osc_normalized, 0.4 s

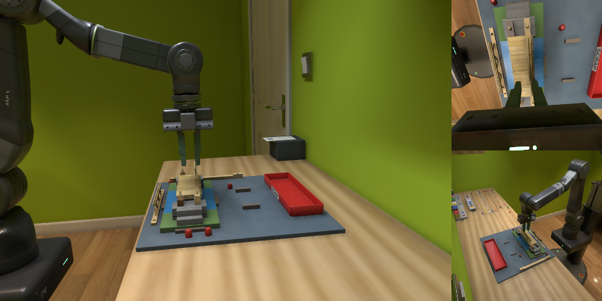R 520 -21 973, -1 0 -100, 100 0 -1, 21. Base. Camera 529 -765 1148, 10 97 -21, 99 -11 -4

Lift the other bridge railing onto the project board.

[0.051, 0.001, 0.000, 0.000, 0.000, 0.000, 0.62, 0.000, 0.000, 0.000]
